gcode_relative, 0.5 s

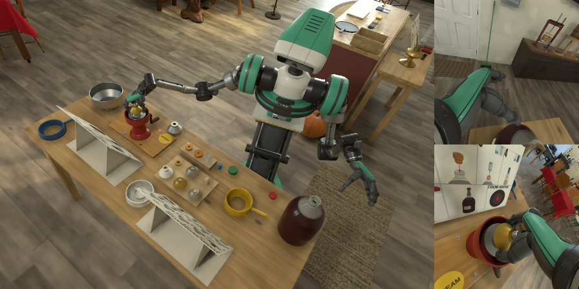R 267 -744 191, -9 4 -100, 25 -97 -6, 61, tips 16 9 124, 24 85 125, 7 84 125, -10 41 62, -22 40 56. L 498 353 340, 79 -14 -59, -17 -99 0, 96, tips 15 12 123, 21 -106 124, 4 -106 125, -13 -107 122, -28 -104 102. Base. Camera 1197 -58 1182, -65 -15 -74, -32 94 9

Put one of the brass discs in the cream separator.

T1 G91 G1 X0.2 Y-1.6 Z-6.2 A-1.9 B-4.0 C0.1 S62.8
T1 M100 (thumb) -0.5 -4.7 0.1
T1 M100 (index) 0.4 3.5 -0.3
T1 M100 (middle) 0.0 1.7 0.0
